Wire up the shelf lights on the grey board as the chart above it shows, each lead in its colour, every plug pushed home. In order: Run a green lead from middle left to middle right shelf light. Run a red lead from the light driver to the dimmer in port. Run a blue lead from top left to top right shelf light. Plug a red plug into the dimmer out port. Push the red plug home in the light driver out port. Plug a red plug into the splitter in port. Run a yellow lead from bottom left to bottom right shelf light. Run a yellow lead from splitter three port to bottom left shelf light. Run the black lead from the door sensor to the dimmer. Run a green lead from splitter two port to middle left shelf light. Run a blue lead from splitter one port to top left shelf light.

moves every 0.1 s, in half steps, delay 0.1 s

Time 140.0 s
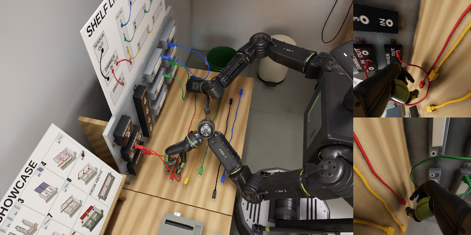C553 R514755490516571569403500523010t515529624i515564625m506543575r490540566l478539559e585701502 L487755379483571432597500475010t515471624i515435625m506456575r490460566l478461560e566754359

R500502498500492500500 L500504498500502500500
R500508498500486498500e507498507 L499510496
R500514498500484498500e507498507 L499514496500502500500
R501516496500482500500 L498518498500504500500
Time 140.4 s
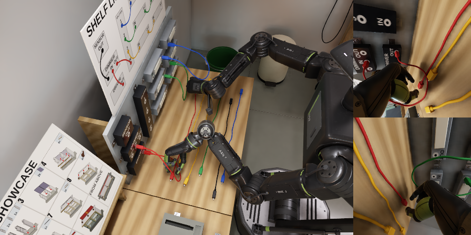C553 R514757490511570570401501514010t515529624i515564625m506543575r490540566l478539559e587701503 L487757378482571432597499474010t515471624i515435625m506456575r490460566l478461560e566755358

R503518496500488500500 L500520498
R502516498 L500516498
R500512500 L500512498
R500510498 L500510498
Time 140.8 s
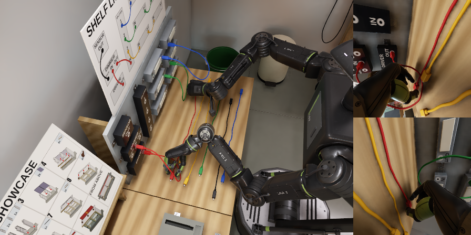C553 R514761489507571571400501509010t515529624i515564625m506543575r490540566l478539559e588702504 L486761378481571432596499473010t515471624i515435625m506456575r490460566l478461560e568756356

hold
hold
Rt500504500i500496500 Lt500495500i500504500
hold
Rt501504500i501495500
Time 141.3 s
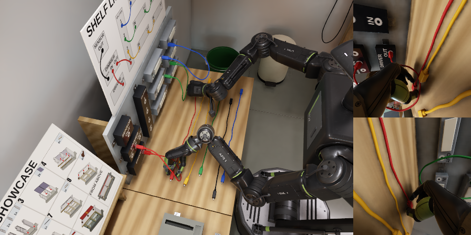C553 R514761489507570571400501509008t515530624i515564626m506543575r490540566l478539559e588703504 L486762378481571432596499473008t515470624i515437625m506456575r490460566l478461560e568756356

Rt501504500i501494500 Lt500496500i500504500
Ri501493499 Lt500496500i500504500
Rt500503500i501492499 Li500505500
Rt500504500i501492499 Lt501495499i501506499
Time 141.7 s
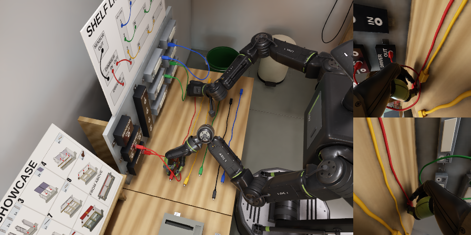C553 R514761489507570571400500509003t515534624i515561626m506543575r490540566l478539559e588703504 L486762378481571432596499472002t515465624i515440626m506456575r490460566l478461560e568756356

Rt500504499i501492498m500500499 Lt502482494i503519493m500500497r500500497l501500498
Rt502518494i504479492m500500497r500500497l501501498 L502500498t503476490i505525489
Rt503529487i506468484 Lt502484495i503517494m500500497r500500497l501499497
Rt504532485i507466482m500500497r500500497l501501497 Lt502484494i503517493m500500497r500500497l501500497
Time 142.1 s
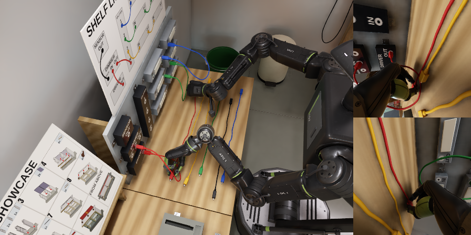C553 R513761489507570571400500509000t515536624i516559626m506543573r490540565l479539558e588703504 L486762378481571432596500472000t515463624i516441626m506456572r490460564l479461558e568756356

R504504499498500498500m500500497r500500497 Lt502481493i504521492m500500497r500500497
Rm500500497r500500497l500500498 Lt503477491i505524490m500500497r500500497l500500498
Rm500500497r500500497l500500498 L502500500500500498500t503474489i505526488m500500497r500500497l500500498
Rm500500497r500500497l500500498 Lt504472487i505529485m500500497l500500498
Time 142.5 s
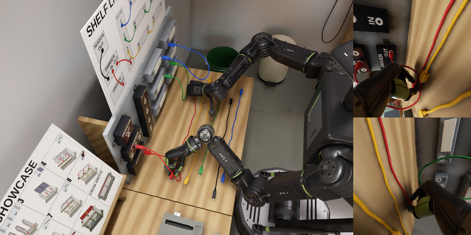C553 R514761489507571570400501509000t515537624i516558626m506544569r490540561l479540555e588703504 L486762378481571432596499473000t515464624i515442626m506456569r490460561l479460555e568756357

L502498500t504473488i506527487m500500497r500499497l500499498
R509494497m500500497r500501497l500501498 L506490499t504470486i506530485m500500497l500499498
R515484494 L512480498t505469485i507531484m500500497r500499498l500499498
R526470488500502500500t504528488i506469485m500500497l500501498 L527468496t504476490i505525489m500500497r500499498l500499498
